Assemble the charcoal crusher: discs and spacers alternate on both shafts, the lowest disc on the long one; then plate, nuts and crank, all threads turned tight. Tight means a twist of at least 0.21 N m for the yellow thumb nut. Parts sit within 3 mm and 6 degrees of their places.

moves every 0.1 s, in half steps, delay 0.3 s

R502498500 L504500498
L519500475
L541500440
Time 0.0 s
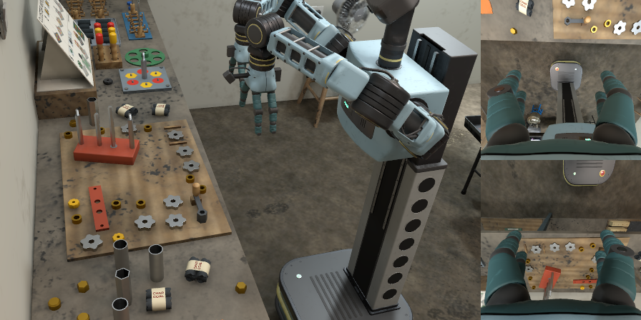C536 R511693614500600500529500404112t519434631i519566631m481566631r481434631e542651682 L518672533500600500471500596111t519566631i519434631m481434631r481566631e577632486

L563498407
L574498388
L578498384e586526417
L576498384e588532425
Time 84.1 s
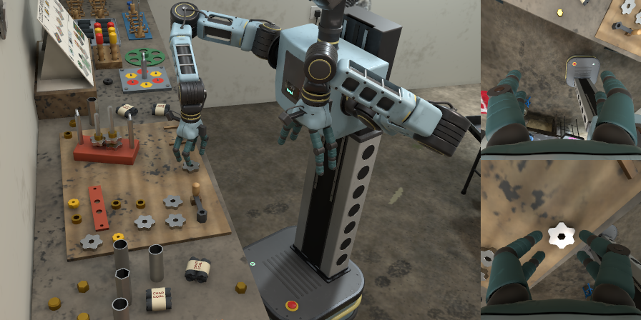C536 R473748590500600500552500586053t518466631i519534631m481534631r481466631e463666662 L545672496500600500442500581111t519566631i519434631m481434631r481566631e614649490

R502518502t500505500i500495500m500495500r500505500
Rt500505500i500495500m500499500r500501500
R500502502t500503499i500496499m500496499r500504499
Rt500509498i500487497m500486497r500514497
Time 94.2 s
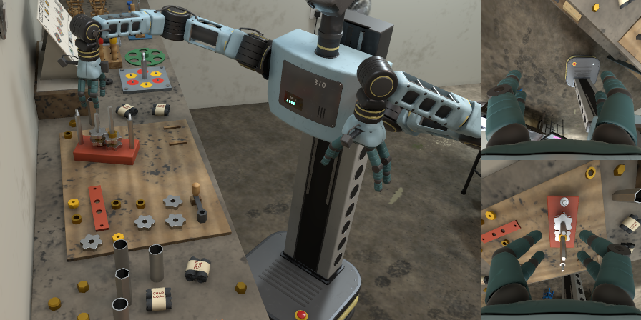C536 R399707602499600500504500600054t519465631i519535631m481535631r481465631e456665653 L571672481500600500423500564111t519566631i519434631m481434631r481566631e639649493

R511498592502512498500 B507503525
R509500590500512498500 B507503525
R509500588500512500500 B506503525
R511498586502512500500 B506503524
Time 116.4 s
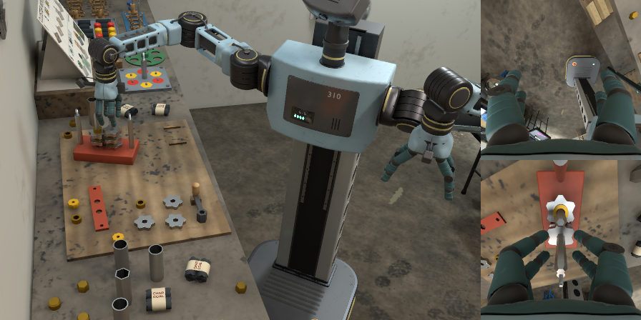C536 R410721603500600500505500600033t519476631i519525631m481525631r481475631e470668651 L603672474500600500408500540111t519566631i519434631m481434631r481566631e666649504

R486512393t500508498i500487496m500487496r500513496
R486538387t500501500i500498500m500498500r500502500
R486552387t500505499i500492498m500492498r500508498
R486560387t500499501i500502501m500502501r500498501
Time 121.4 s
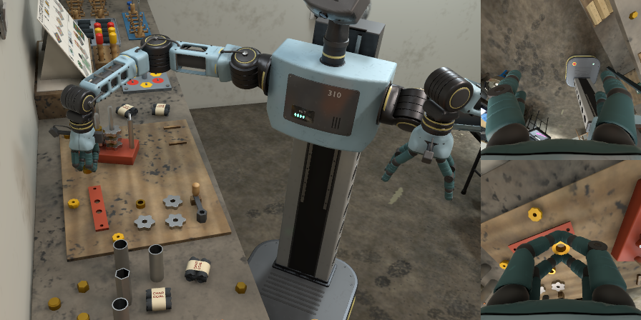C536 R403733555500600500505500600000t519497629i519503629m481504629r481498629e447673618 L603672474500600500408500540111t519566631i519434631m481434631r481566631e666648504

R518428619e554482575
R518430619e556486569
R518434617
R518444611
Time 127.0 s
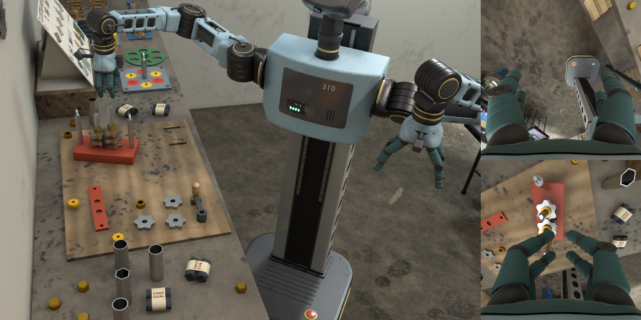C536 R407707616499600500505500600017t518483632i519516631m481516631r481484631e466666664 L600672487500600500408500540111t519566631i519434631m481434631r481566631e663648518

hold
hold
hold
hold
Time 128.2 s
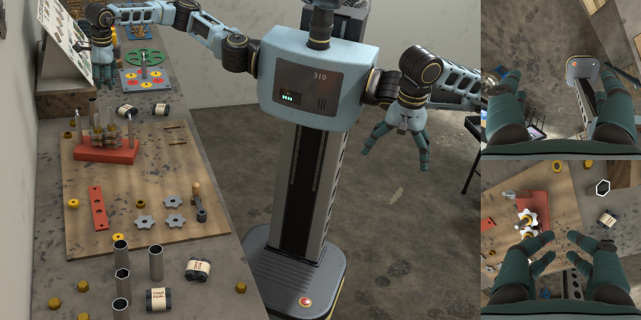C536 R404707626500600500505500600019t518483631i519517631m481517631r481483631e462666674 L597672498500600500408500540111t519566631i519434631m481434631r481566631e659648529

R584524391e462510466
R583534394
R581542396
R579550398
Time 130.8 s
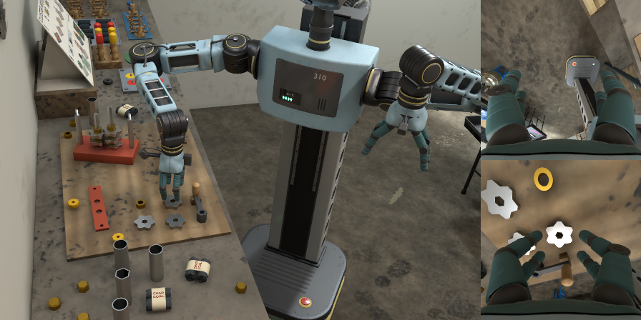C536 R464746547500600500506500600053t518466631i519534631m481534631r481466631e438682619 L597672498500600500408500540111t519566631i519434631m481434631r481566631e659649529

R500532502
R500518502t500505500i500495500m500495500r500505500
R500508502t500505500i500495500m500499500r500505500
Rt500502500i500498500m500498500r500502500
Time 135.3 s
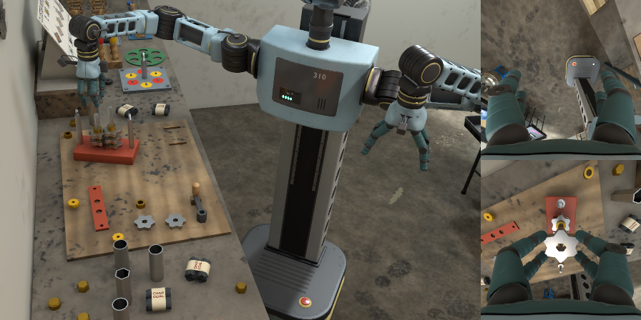C536 R398708604500600500505500600040t519473630i519528631m481529631r481471631e449668660 L597672498500600500408500540111t519566631i519434631m481434631r481566631e659648529

R504536502
R502534502
R502538502
R502546502
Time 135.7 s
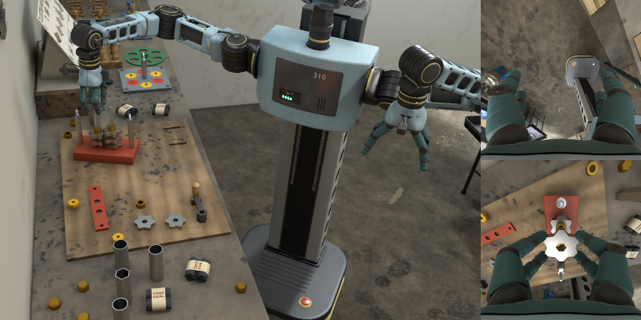C536 R399715604500600500505500600040t519473630i519528631m481529631r481471631e450667661 L597672498500600500408500540111t519566631i519434631m481434631r481566631e659648529

R502552502
R502552500
R504538500
R504522500t500510498i501482495m501482495r501517495
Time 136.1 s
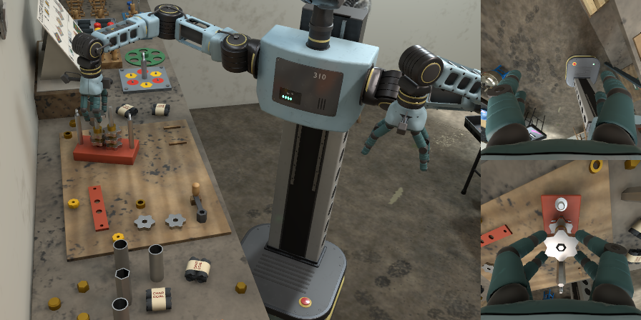C536 R399722604500600500505500600040t519473630i519528631m481529631r481471631e450667661 L597672498500600500408500540111t519566631i519434631m481434631r481566631e659648529

R504508502t500503500i500494499m500494499r500506499
R502502502t500499500i500501500m500501500r500499500
Rt500497500i500503500m500503500r500497500
Rt500495500i500505500m500505500r500495500
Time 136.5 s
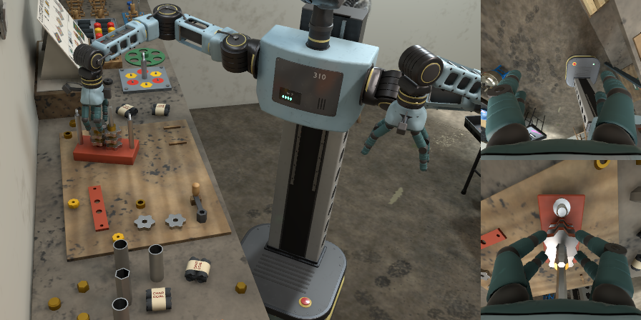C536 R399730604500600500505500600040t519473630i519528631m481529631r481471631e450667661 L596672498500600500408500540111t519566631i519434631m481434631r481566631e659648529

Rt500494500i500505500m500505500r500495500
hold
Rt500498500i500502500m500501500r500498500
hold
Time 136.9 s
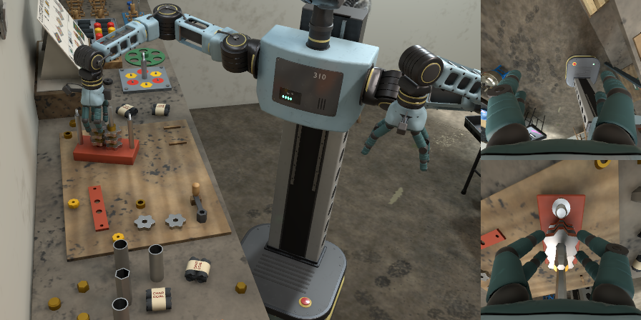C536 R399730604500600500505500600047t519469631i519532631m481532631r481468631e450667661 L597672498500600500408500540111t519566631i519434631m481434631r481566631e659648529

hold
R502456502t499512500i500488500m500488500r500512500
R500416502500502500500e498504498
R490392509500504500500t500512500i500488500m500488500r500512500e496504494
R477402519500506500500t500507500i500492500m500491500r500509500e491504488
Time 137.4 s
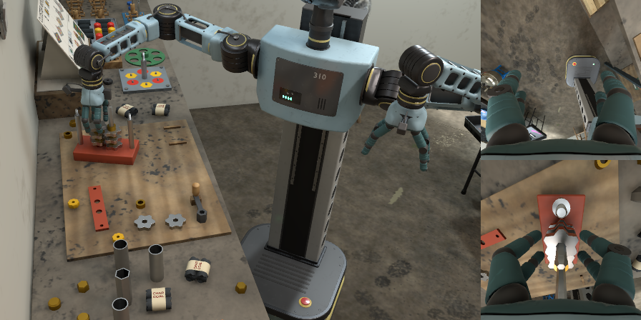C536 R399730604500600500505500600054t519465631i519535631m481535631r481465631e450667661 L597672498500600500408500540111t519566631i519434631m481434631r481566631e659648529

R452430537500512500500t500504499i500493498m500493498r500507498e487502483
R431462550500516500500t500504500i500496500m500496500r500504500e483504477
R417496560500520500500t500502500i500496499m500496499r500503499
R415526563502522500500t500507498i500489497m500489497r500511497
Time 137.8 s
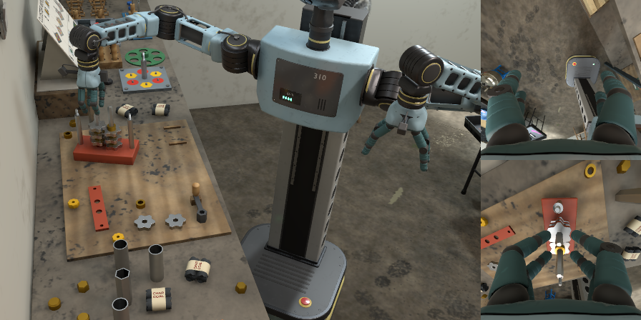C536 R397714606500600500507500600027t519479631i519522631m481522631r481478631e450668661 L597672498500600500408500540111t519566631i519434631m481434631r481566631e659649529

R425556556502520500500t500501500i500498500m500498500r500502500
R436582547502516502500t500506498i500491497m500491497r500509497
R446600541500514502500t500499501i500500501m500500501r500499501
R450610539500512502500t500505499i500492498m500492498r500507498
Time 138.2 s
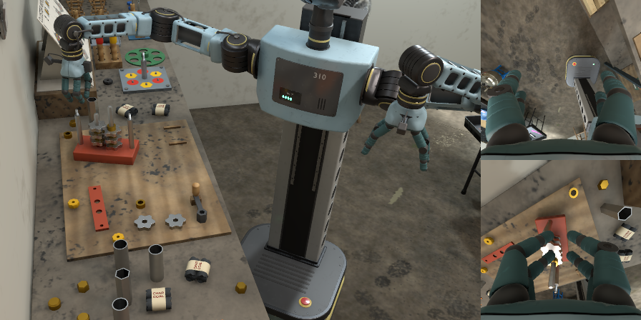C536 R383714615501600499518500598014t518484630i519514629m481514629r481485629e447668657 L597672498500600500408500540111t519566631i519434631m481434631r481566631e659648529

R454610536500512502500t500497502i500506503m500506503r500495503
R458604532502510504500i500506502m500506502r500495502
R467582526502508504500
R477558519500506504500
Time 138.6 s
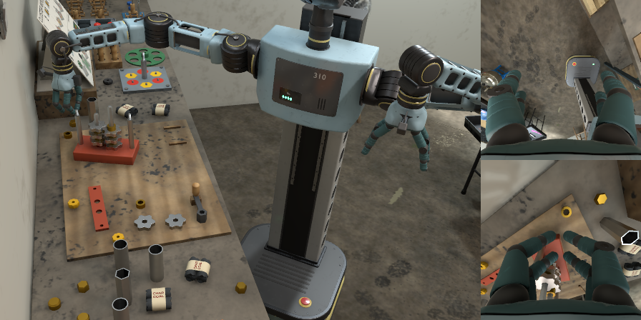C536 R373731621502600499526500597007t518487630i519510629m481510629r481489629e444670651 L597672498500600500408500540111t519566631i519434631m481434631r481566631e659648529

R489532511
R496514506500502502500
hold
hold
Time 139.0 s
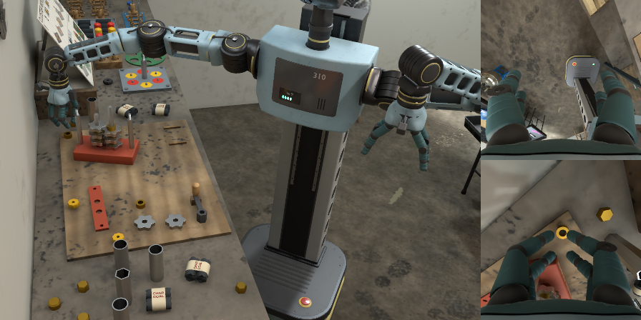C536 R367744625501600500531500595017t518483631i519517631m481517631r481484631e441674643 L596672498500600500408500540111t519566631i519434631m481434631r481566631e659648529

hold
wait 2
R504522504
R504544506
R504554504
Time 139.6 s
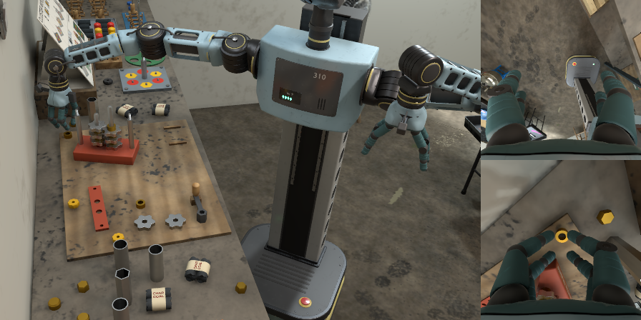C536 R367746625500600500531500595018t518483631i519517631m481517631r481483631e440675642 L597672498500600500408500540111t519566631i519434631m481434631r481566631e659648529

R502546504t500505500i500496500m500495500r500504500
R502532502
R502518502t500506500i500495500r500504500
R504508500t500506500i500495500m500495500r500504500
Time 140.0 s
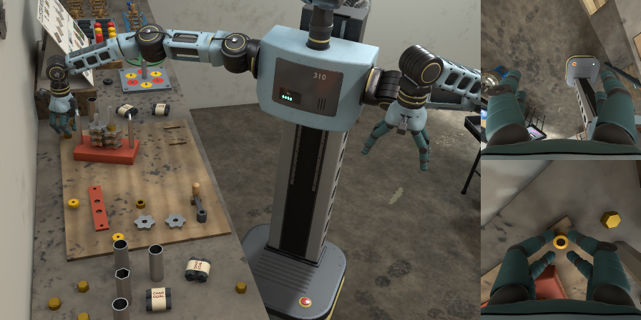C536 R367753626500600500531500595018t518483631i519517631m481517631r481483631e440677640 L597672498500600500408500540111t519566631i519434631m481434631r481566631e659648529

Rt500506500i500496500m500495500r500504500
Rt500506500i500495500m500495500r500504500
Ri500495500m500495500r500504500
Rt500501500i500495500m500499500r500505500
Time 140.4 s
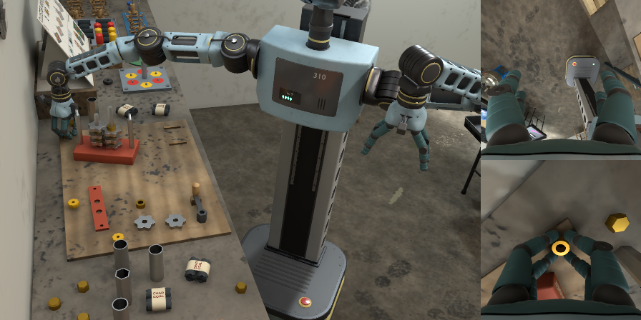C536 R367756626500600500531500595005t518491631i519511631m481511631r481488631e439679638 L597672498500600500408500540111t519566631i519434631m481434631r481566631e659648529

Rm500501500r500505500
Rt500502499i500499499m500498499r500501500
Rt500507497i500492496m500490496r500506497
Rt500512494i500485492m500483492r500513492
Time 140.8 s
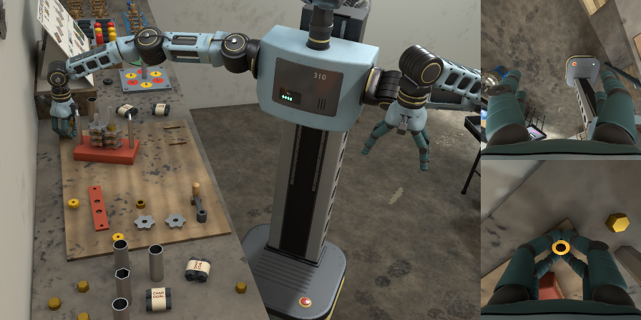C536 R367756626500600500531500595000t519494632i519508631m481508631r481492631e439679638 L597672498500600500408500540111t519566631i519434631m481434631r481566631e659648529

R504492500t500514493i500481490m500480490r500518490
R512460493502496500500i500481490
R521422487502494502500m500486492r500514492
R531394480500492502500t499508496i500487493m500488494r500511494
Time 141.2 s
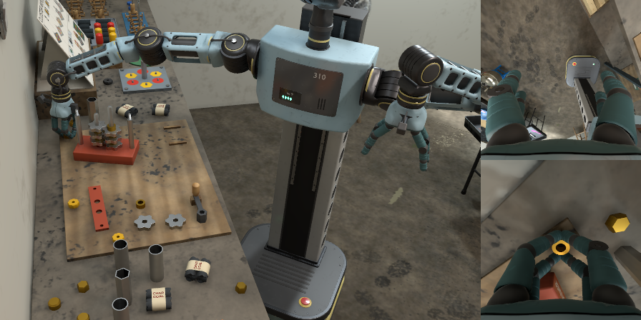C536 R367756626500600500531500595000t519497630i519505630m481503629r481496629e439679638 L596672498500600500408500540111t519566631i519434631m481434631r481566631e659648529

R539384476500492500500t499510495i500485492m500486492r500513493
R545386472500490500500i500484491r500514492
R546388468500490498500e522482543
R552394463500488498500m500485492e522490537
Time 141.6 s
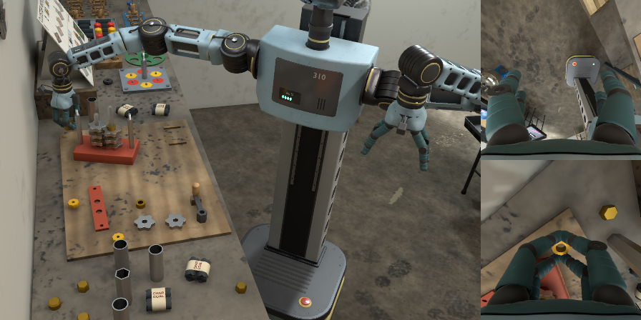C536 R370744624499600501528500596000t519498630i519504630m481502629r481496629e441673646 L597672498500600500408500540111t519566631i519434631m481434631r481566631e659648529

R562400459498486498500
R574414452500484498500
R581424446500482498500
R583434444500480498500
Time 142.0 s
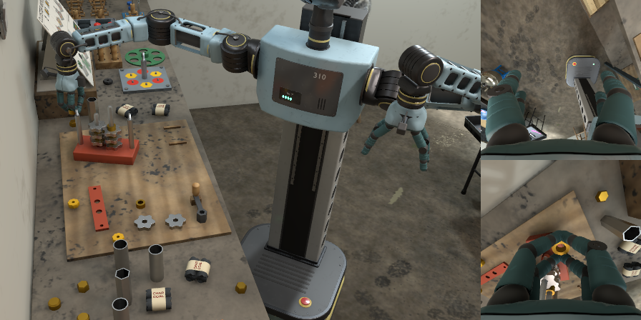C536 R378726618499600501522500598000t519498630i519504630m481502629r481496629e445669654 L596672498500600500408500540111t519566631i519434631m481434631r481566631e659648529

R579440446500480498500
R566452454500484498500m500485491
R548466467500488496500
R529482482
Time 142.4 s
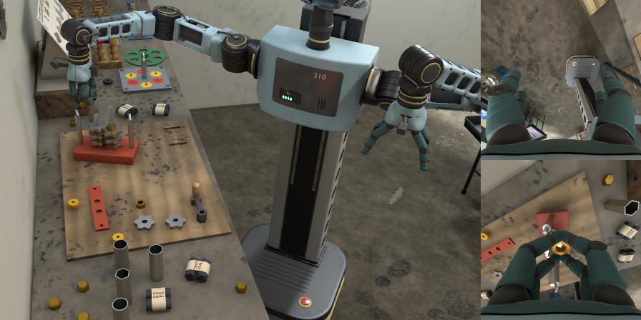C536 R391713609498600501511499599000t519498630i519504630m481502630r481496629e449667659 L597672498500600500408500540111t519566631i519434631m481434631r481566631e659648529

R516492491
hold
hold
hold
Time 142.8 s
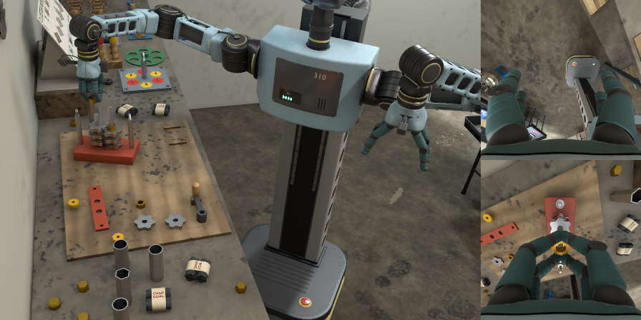C536 R399707604499600501505499600000t519498630i519504630m481502629r481496629e449667660 L597672498500600500408500540111t519566631i519434631m481434631r481566631e659648529

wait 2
R502524502
R502546502
R502556504500500502500
R502548502
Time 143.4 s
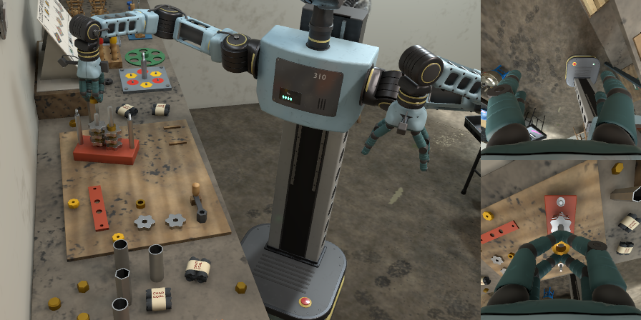C536 R399708604500600501505499600000t519498630i519504630m481502629r481496629e449667660 L597672498500600500408500540111t519566631i519434631m481434631r481566631e659648529

R504538502
R504536502t500508496i500486493m500488493r500512494
R502546502t500507496i500488494m500490494r500510495
R502556500t499507497m500491495r500509496
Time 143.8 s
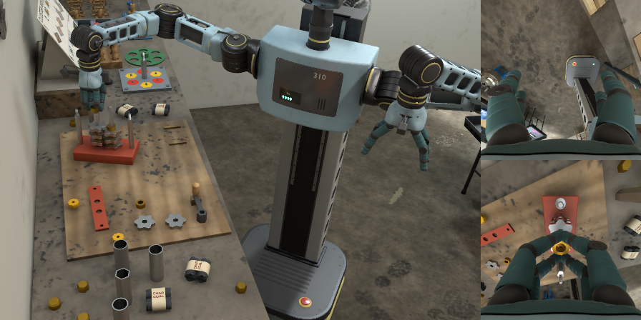C536 R399717604500600501505499600000t519498630i519504630m481502629r481496629e450667661 L597672498500600500408500540111t519566631i519434631m481434631r481566631e659648529

R502550500i500488494e498506498
R502532500m500490495r500510495e498506498
Rt499502498i500493496m500496497r500505497e500510502
R502502502t500493500i500504499m500506500r500495500
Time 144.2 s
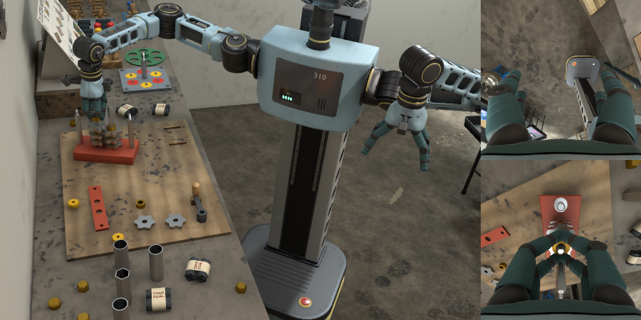C536 R399725604500600501505499600000t519498630i519505630m481502629r481496629e450666661 L597672498500600500408500540111t519566631i519434631m481434631r481566631e659648529

Rt500486501i500511501m500513502r500489502
Rt500486502i500513502m500514503r500487503
Rt499489501i500512502m500513502r500488502
Rt499496501i500505501m500506501r500495501
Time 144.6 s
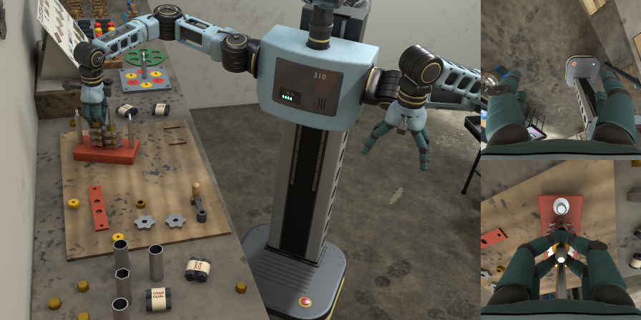C536 R399728604499600501505499600000t519495629i519505629m481504629r481495629e450668661 L597672498500600500408500540111t519566631i519434631m481434631r481566631e659648529

Ri500501500m500502500
Rt500501500m500499500r500501500
hold
hold
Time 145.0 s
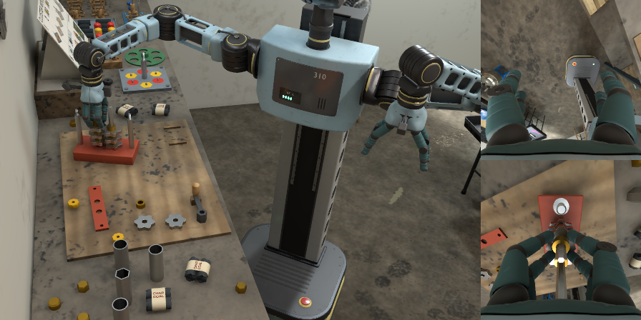C536 R399728604499600501505499600017t518483631i519517631m481517631r481483631e450668661 L597672498500600500408500540111t519566631i519434631m481434631r481566631e660648529

R502452500498500500500t500489500i500511500m500511500r500489500
R504408498498500498500t500482500i500518500m500518500r500482500
R511380485
R522390469500498498500
R537424440
R550464415500496500500
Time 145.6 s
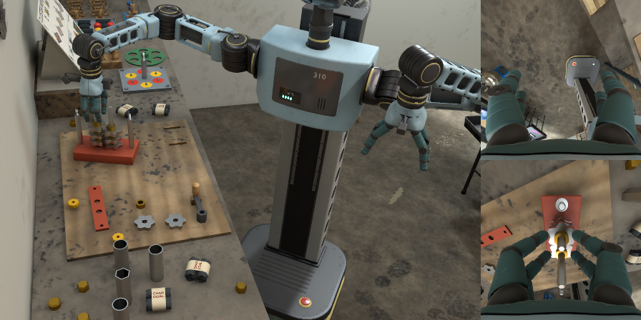C536 R399719604500600500505500600040t518471631i519527631m481527632r481473632e450668661 L597672498500600500408500540111t519566631i519434631m481434631r481566631e659648529

R559506399500494500500
R562534393500494500500
R564552390500494500500
R566558390
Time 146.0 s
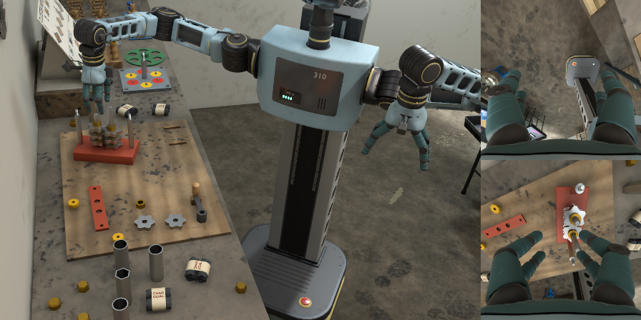C536 R405707593500600500503500600052t518466631i519534631m481534631r481466631e447668657 L597672498500600500408500540111t519566631i519434631m481434631r481566631e659648529

R566562390498496498500
R564562390498494498500
R564562390
R564562390498494500500
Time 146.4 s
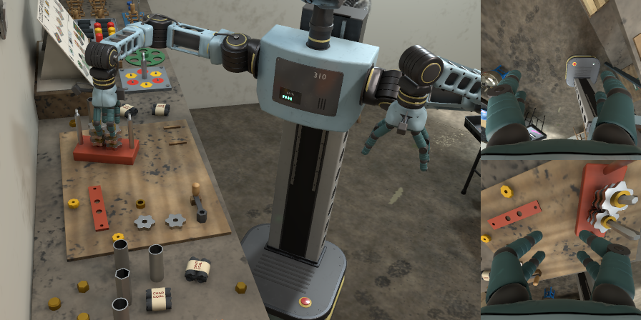C536 R416716575500600501500499600053t518466631i519534631m481534631r481466631e442670647 L597672498500600500408500540111t519566631i519434631m481434631r481566631e659648529

R566562390498494500500
R564562390
R564562390498494500500
R564562392e506534394
